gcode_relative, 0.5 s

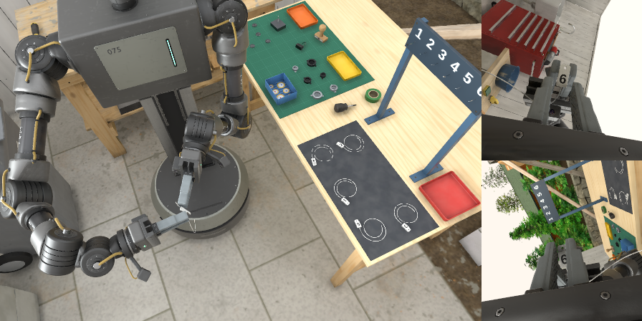R 572 -8 1130, -17 98 -9, -13 -11 -99, 12. L 533 2 1135, 90 -43 -8, 14 11 98, 23. Camera 907 96 1916, -49 8 -87, 29 96 -7

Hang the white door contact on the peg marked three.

T1 G91 G1 X0.0 Y0.0 Z0.0 A0.0 B0.0 C0.0 S0.0
T2 G91 G1 X5.9 Y-2.9 Z-1.2
